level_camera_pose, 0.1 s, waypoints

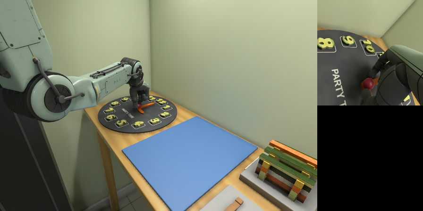R -103 381 764, 0 100 2, 19 -2 98, 17, tips 22 30 137, 22 81 139, 8 52 86, -14 49 76. Base. Camera 1270, 0 44 90, 100 0 0
R474595441500600502519498598017t500500500i500500500m500500500r500500500 B500500500

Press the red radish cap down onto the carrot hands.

R474595441500600502520498598037t498484510i498514507m500501503r500499503
